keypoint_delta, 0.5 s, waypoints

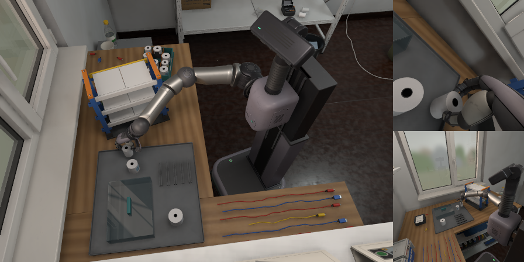R -330 1124 634, 0 100 0, -100 0 8, 35, tips 13 15 104, 20 62 105, 5 62 105, -8 34 51. Base. Camera 1207, 0 84 54, 100 0 0

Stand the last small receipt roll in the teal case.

R500365501485499500515499500t501517497i499491498m500492498r500501497
